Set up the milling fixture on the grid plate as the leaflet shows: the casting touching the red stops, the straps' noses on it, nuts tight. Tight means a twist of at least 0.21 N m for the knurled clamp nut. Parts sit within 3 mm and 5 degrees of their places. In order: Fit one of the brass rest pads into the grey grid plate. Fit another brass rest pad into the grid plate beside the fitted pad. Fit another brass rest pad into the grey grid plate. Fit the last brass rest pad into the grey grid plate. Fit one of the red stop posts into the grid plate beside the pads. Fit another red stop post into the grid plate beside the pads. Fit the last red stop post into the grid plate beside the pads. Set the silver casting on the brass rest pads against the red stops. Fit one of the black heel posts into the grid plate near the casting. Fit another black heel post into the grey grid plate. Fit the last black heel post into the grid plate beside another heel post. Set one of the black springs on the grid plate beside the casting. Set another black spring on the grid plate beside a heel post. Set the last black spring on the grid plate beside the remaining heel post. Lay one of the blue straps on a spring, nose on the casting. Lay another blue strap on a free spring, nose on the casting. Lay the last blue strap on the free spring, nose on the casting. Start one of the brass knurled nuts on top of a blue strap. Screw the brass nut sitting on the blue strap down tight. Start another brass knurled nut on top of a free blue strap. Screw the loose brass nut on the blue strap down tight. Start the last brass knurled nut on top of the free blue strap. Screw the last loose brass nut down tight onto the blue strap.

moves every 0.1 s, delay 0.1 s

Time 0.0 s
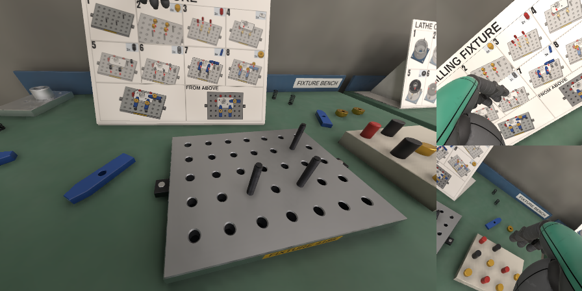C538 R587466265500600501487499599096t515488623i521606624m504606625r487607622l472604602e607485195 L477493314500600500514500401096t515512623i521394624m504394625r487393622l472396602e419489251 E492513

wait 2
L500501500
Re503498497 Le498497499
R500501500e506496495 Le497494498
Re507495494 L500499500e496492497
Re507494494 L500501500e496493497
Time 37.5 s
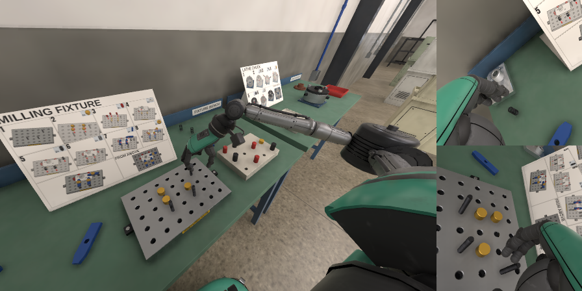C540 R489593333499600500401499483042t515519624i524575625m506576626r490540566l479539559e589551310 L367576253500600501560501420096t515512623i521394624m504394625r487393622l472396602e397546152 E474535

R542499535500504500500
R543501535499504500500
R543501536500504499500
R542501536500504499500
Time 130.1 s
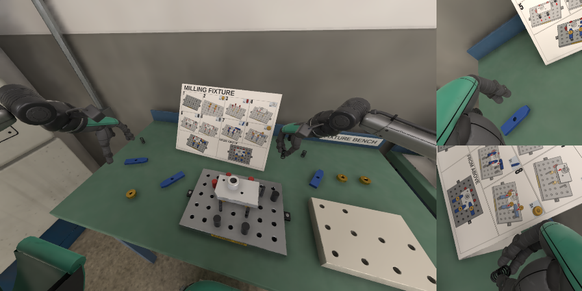C540 R554589341500600502459499591007t515537624i524559625m506558625r490542556l478542551e614547251 L418577334500600500492500400095t515508624i523398625m506398626r490460566l478460559e373542237 E515535

R468490460499496500500
R468490460499495501500e504494494
R469492461499495500500
R470495463499495500500
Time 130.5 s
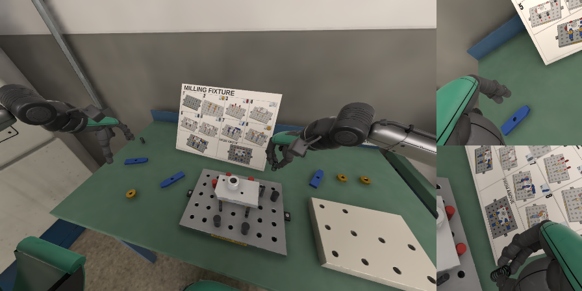C540 R541585324500600501453499588007t515537624i524558625m506558624r490543556l478542551e617546247 L418577334500600500492500400095t515508624i523398625m506398626r490460566l478460559e373542237 E515535

R477505472
R488516485499498500500
R496515494
hold
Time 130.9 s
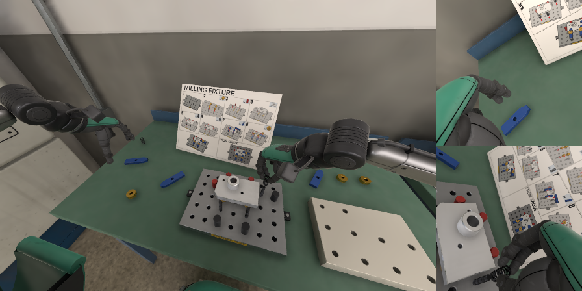C540 R533589314501600501449500586007t515536624i524558625m506558624r490543556l478542551e617547247 L418578334500600500492500400095t515508624i523398625m506398626r490460566l478460559e373542238 E515535

hold
hold
R499501499499500501500
R498502499498500502500
R499503500
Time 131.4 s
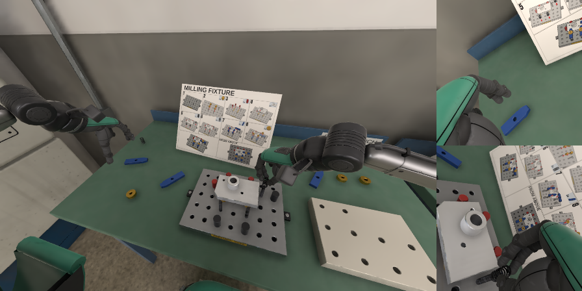C540 R533589313500600500449500586007t515536624i524558625m506558624r490543556l478542551e617548247 L418577334500600500492500400095t515508624i523398625m506398626r490460566l478460559e373542238 E515535

R500504501
R501504502
R501505502
R500510501
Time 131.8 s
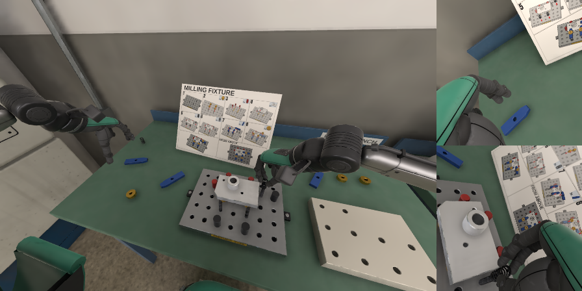C540 R533591314499600499449500586007t515536624i524558625m506558624r490543556l478542551e617549247 L418577334500600500492500400095t515508624i523398625m506398626r490460566l478460559e373542237 E515535

R500515499
R500519499
R500520499
R500512499
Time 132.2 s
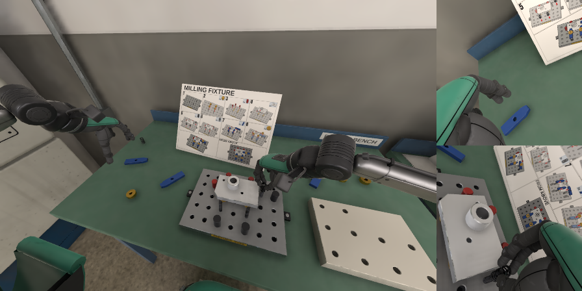C540 R533597314499600499449501586007t515536624i524558625m506558624r490543556l478542551e617551246 L418577334500600500492500400095t515508624i523398625m506398626r490460566l478460559e373542237 E515535

R500504500
hold
hold
Rt500509497i498495498m500496498
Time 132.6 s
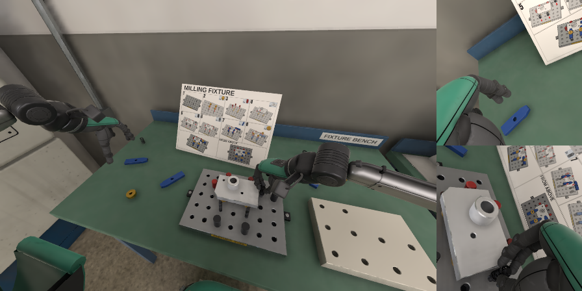C540 R533601314499600499449501586007t515536624i524558625m506558624r490543556l478542551e617552246 L418577334500600500492500400095t515508624i523398625m506398626r490460566l478460559e373542237 E515535

Rt500503499i499498499m500499499
Rt500499500i500501500m500501500
Rt500499500i501501500m500501500
Rt500498500i500502500m500502500
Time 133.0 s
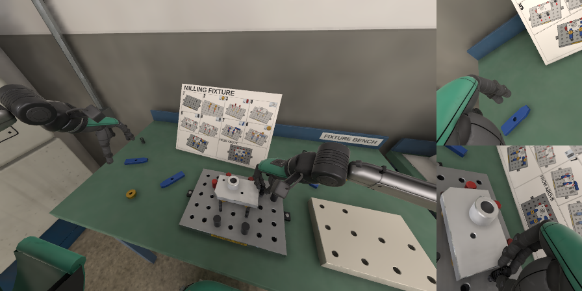C540 R533601314499600499449501586009t515535624i524559625m506559624r490543556l478542551e617552246 L418577334500600500492500400095t515508624i523398625m506398626r490460566l478460559e373542237 E515535

Rt500498500i500502500m500502500
Rt500494500i500506500m500506500r500499501l500499501
Rt500489500i500511500m500511500r500499502
Ri500509501m500510501r500498506l501498505
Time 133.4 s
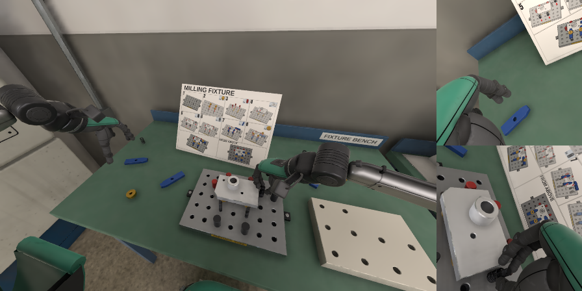C540 R533601314499600499449501586015t515532624i524562625m506562624r490543556l478542551e617552246 L418577334500600500492500400095t515508624i523398625m506398626r490460566l478460559e373542237 E515535

Rt500493500r500499504l501499504
Rr500498507l501498506
Ri499501500m501501500l500499504
R500498500r500499504l500499504
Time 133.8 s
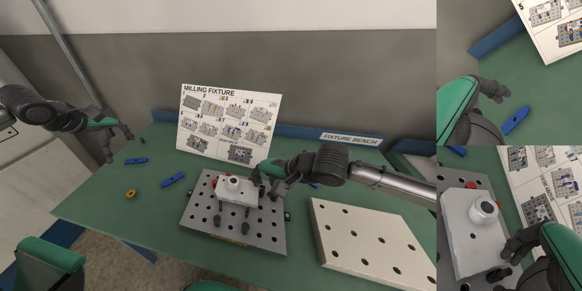C540 R533601314499600499449501586034t515522624i524571626m506571625r490540563l479539557e617552246 L418577334500600500492500400095t515508624i523398625m506398626r490460566l478460559e373542237 E515535

R500489500
R503479502r500500501e501488502
R513478511
R524483521
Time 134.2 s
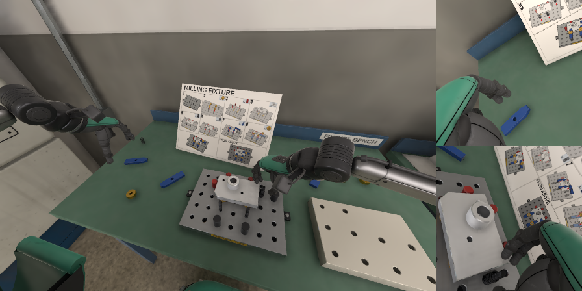C540 R534595315499600499449500586035t515522624i523572625m507572625r490540566l479539559e617549246 L418577334500600500492500400095t515508624i523398625m506398626r490460566l478460559e373542237 E515535

R533493529
R538501534
R539505535
R539505535501500499500
